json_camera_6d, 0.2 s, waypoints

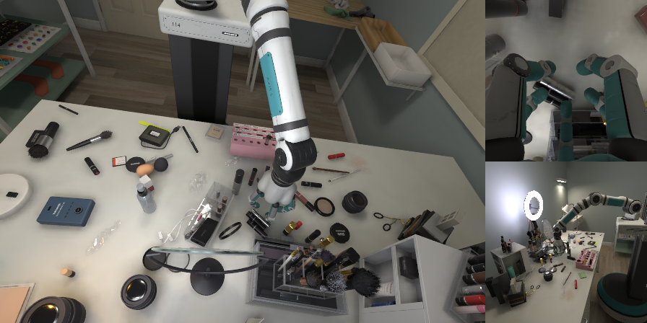R 80 128 680, -14 58 80, 49 74 -46, 54, tips 0 -35 147, 34 -11 146, 21 29 147, -21 29 146, -34 -11 147. Base. Camera 661, 14 -59 -80
{"arm": {"position": [0.080, 0.128, 0.680], "rotation": [0.864, -0.327, 0.383, 0.486, 0.744, -0.459], "gripper": 0.054, "thumb": [0.000, -0.035, 0.147], "index": [0.034, -0.011, 0.146], "middle": [0.021, 0.029, 0.147], "ring": [-0.021, 0.029, 0.146], "little": [-0.034, -0.011, 0.147]}, "base": [0.000, 0.000, 0.000]}

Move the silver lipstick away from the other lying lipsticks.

{"arm": {"position": [0.080, 0.128, 0.681], "rotation": [0.864, -0.325, 0.386, 0.485, 0.744, -0.459], "gripper": 0.054, "thumb": [0.000, -0.035, 0.146], "index": [0.034, -0.011, 0.146], "middle": [0.021, 0.028, 0.147], "ring": [-0.021, 0.029, 0.146], "little": [-0.034, -0.011, 0.146]}, "base": [0.000, 0.000, 0.000]}
